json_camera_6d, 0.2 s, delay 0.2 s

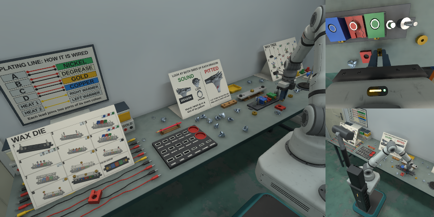R 776 -69 1166, 9 85 53, 88 -32 36, 13. Base. Camera 670, -9 -85 -53
{"arm": {"position": [0.776, -0.069, 1.166], "rotation": [-0.475, -0.428, 0.769, 0.876, -0.317, 0.364], "gripper": 0.013}, "base": [0.000, 0.000, 0.000]}

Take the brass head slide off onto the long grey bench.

{"arm": {"position": [0.780, -0.046, 1.179], "rotation": [-0.475, -0.430, 0.768, 0.875, -0.321, 0.362], "gripper": 0.007}, "base": [0.000, 0.000, 0.000]}
